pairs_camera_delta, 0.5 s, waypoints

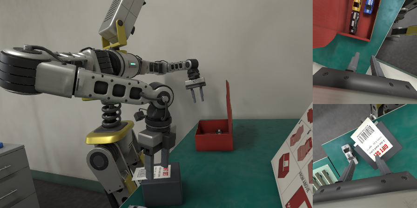R 3 180 554, -1 97 26, 59 -20 78, 60. L 242 -23 1144, 19 98 -1, -94 18 30, 33. Base. Camera 379, -13 -98 -16

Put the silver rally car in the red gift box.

R: position x=-33 y=+28 z=-53 rotation rx=-0.4 ry=-11.0 rz=-0.5 | L: position x=+0 y=+0 z=+0 | base forward=+0 left=+0 turn_left=+0.0
